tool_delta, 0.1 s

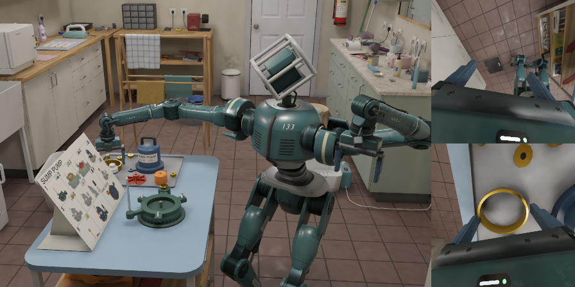R -488 890 1884, 0 100 0, 96 0 27, 110. L 424 606 1215, 0 100 0, -80 0 59, 110. Base. Camera 924, 0 39 92, 100 0 0

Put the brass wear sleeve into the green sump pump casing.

R500500499500500500460 L500500500
